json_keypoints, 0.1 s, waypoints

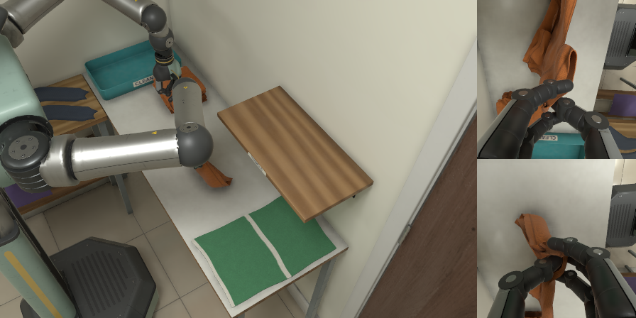R 508 -139 934, 4 0 -100, -100 0 -4, 0, tips 0 -2 140, 23 -2 142, 0 15 148, -23 -2 141. L 544 105 1011, 0 -1 -100, -100 2 0, 0, tips 0 -2 142, 23 11 140, 0 -16 150, -23 9 141. Base. Camera 120 -1015 2130, 33 53 -78, 85 -52 1
{"right": {"points": [502.6, -138.5, 1053.8, 517.9, -138.7, 934.3, 497.9, -138.7, 933.4], "thumb": [0.0, -1.5, 140.3], "index": [23.0, -1.8, 142.1], "middle": [0.0, 15.2, 147.7], "ring": [-23.0, -2.4, 141.4]}, "left": {"points": [543.4, 106.7, 1131.5, 533.8, 105.3, 1011.4, 553.8, 104.9, 1011.5], "thumb": [0.0, -2.1, 141.6], "index": [23.0, 10.7, 140.1], "middle": [0.0, -15.8, 149.9], "ring": [-23.0, 9.1, 140.6]}, "base": [0.0, 0.0, 0.000]}

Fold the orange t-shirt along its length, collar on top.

{"right": {"points": [495.5, -134.2, 1084.4, 510.9, -134.4, 965.0, 490.9, -134.4, 964.1], "thumb": [0.0, 12.6, 131.5], "index": [23.0, -4.1, 141.0], "middle": [0.0, -4.5, 140.0], "ring": [-23.0, -3.6, 140.8]}, "left": {"points": [531.1, 112.9, 1164.4, 520.9, 112.0, 1044.4, 540.9, 111.6, 1044.4], "thumb": [0.0, -19.0, 130.2], "index": [23.0, 11.5, 139.3], "middle": [0.0, 9.5, 139.3], "ring": [-23.0, 9.8, 139.7]}, "base": [0.7, 0.0, 0.000]}
